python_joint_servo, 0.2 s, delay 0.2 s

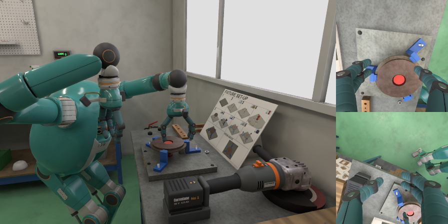R joints 127 105 -66 112 -64 110 77, 406 -367 221, 0 0 -100, -82 57 0, 37, tips 0 -28 145, 12 27 146, -12 27 146. L joints 135 19 -75 54 -79 96 -83, 551 -115 134, 2 -3 -100, -85 -52 0, 93, tips 0 58 146, 12 -53 147, -12 -52 146. Torso joints 339. Base. Camera 730 -902 455, -26 93 -26, 96 27 -1
right.servo_j([2.225, 1.829, -1.153, 1.949, -1.116, 1.924, 1.335])
right.gripper.move(0.037)
right.move_thumb(0.000, -0.028, 0.145)
right.move_index(0.012, 0.027, 0.146)
right.move_middle(-0.012, 0.027, 0.146)
left.servo_j([2.354, 0.333, -1.306, 0.947, -1.387, 1.681, -1.453])
left.gripper.move(0.093)
left.move_thumb(0.000, 0.058, 0.146)
left.move_index(0.012, -0.053, 0.147)
left.move_middle(-0.012, -0.052, 0.146)
torso.move(0.339)
base.move(0.000, 0.000, 0.000)

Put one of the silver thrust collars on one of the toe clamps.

right.move_thumb(0.000, -0.027, 0.145)
right.move_middle(-0.012, 0.026, 0.146)
left.servo_j([2.327, 0.450, -1.354, 0.855, -1.390, 1.700, -0.927])
left.gripper.move(0.063)
left.move_thumb(0.000, 0.046, 0.146)
left.move_index(0.012, -0.032, 0.131)
left.move_middle(-0.012, -0.031, 0.130)
